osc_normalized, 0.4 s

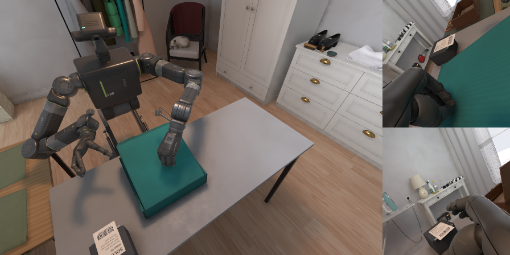R 530 -221 197, 89 32 -32, 42 -85 31, 96, tips 15 -12 123, 21 105 124, 4 106 125, -13 106 122, -28 103 103. L 634 16 133, 7 -12 -99, -50 86 -14, 0, tips 14 -44 123, 22 -51 125, 4 -50 125, -13 -51 122, -28 -52 110. Base. Camera 1069 -138 782, -59 38 -71, 56 83 -1

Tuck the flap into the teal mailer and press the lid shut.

[0.002, 0.039, 0.132, -0.253, 0.117, 0.141, -1.00, 0.000, 0.000, 0.000, 0.000, 0.000, 0.000, 0.000, 0.000, 0.000, 0.000, 0.000, 0.000, 0.000, 0.000, 0.000, 0.000, 0.000, 0.000, 0.000, 0.000, 0.000, 1.00, 0.000, 0.000, 0.000, 0.000, 0.000, 0.000, 0.000, 0.000, 0.000, 0.000, 0.000, 0.000, 0.000, 0.000, 0.000, 0.000, 0.000, 0.000]
